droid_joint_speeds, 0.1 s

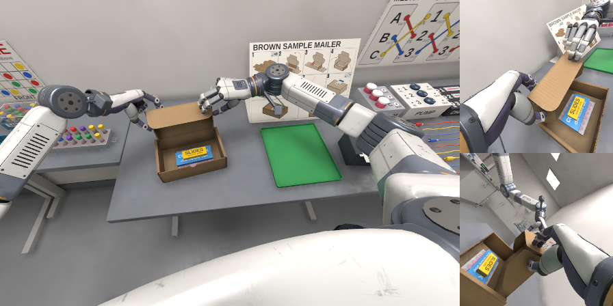R joints 52 45 -57 81 144 -58 -98, 574 -110 192, 19 69 -69, -14 72 68, 37, tips 14 21 124, 23 71 125, 6 74 125, -10 42 59, -21 41 54. L joints 54 36 -51 91 79 -55 5, 607 61 180, -8 -41 -91, -76 61 -20, 52, tips 13 -12 124, 23 -79 125, 7 -80 125, -10 -42 64, -22 -40 57. Torso joints 712. Base. Head -19 55. Camera 118 -23 613, 55 -18 -82, -32 -95 0

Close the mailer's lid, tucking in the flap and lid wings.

[-0.19, 0.10, 0.09, 0.25, -0.01, 0.08, -0.20, 0.64, -0.008, -0.025, 0.004, -0.010, 0.000, 0.000, 0.000, 0.010, 0.002, 0.000, 0.000, 0.000, 0.000, 0.000, 0.000, -0.17, 0.15, 0.06, 0.27, -0.01, 0.15, -0.08, 0.46, 0.007, -0.012, -0.001, 0.000, 0.000, 0.000, 0.000, 0.000, 0.000, 0.001, 0.014, 0.001, -0.002, 0.000, 0.014, -0.001, 0.000, 0.000, 0.00, 0.00, 0.00]
